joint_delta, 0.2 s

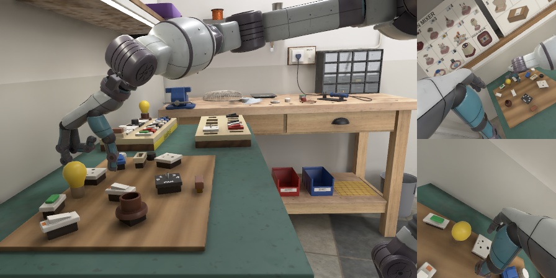R joints 105 7 -97 64 50 -65 72, 909 132 54, 0 -1 -100, 100 -5 0, 55, tips 22 6 153, 22 108 154, 9 54 93. L joints 87 62 -28 123 70 -105 44, 610 330 412, 0 0 -100, -100 0 0, 119, tips 22 14 152, 30 -130 154, 6 -130 154. Torso joints 482. Base. Camera 586 748 261, 8 -97 -24, -100 -7 -4

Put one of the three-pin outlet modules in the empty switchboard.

R491501500500490508508486t500511500i500489500 L500500500501500500500500 B500500500
